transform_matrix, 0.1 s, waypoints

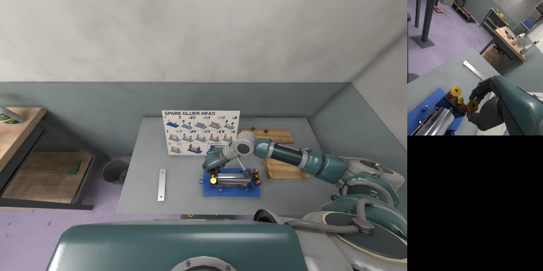R 305 -49 171, 0 1 -100, -17 99 1, 17, tips 15 31 124, 24 63 125, 6 63 124, -10 43 56, -22 42 51. Base. Head 0 60. Camera 120 -4 795, 50 0 -86, 0 -100 0
matrix: -0.985 -0.171 -0.003 0.305 -0.172 0.985 0.010 -0.049 0.001 0.010 -1.000 0.171; gripper: 0.017; thumb: 0.015 0.031 0.124; index: 0.024 0.063 0.125; middle: 0.006 0.063 0.124; ring: -0.010 0.043 0.056; little: -0.022 0.042 0.051
base: 0.000 0.000 0.000
head: -0.001 1.040

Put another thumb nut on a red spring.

matrix: -0.986 -0.164 -0.006 0.305 -0.164 0.986 0.020 -0.049 0.003 0.020 -1.000 0.170; gripper: 0.002; thumb: 0.016 0.044 0.120; index: 0.023 0.055 0.122; middle: 0.006 0.056 0.122; ring: -0.011 0.043 0.056; little: -0.022 0.042 0.050
head: -0.015 1.036
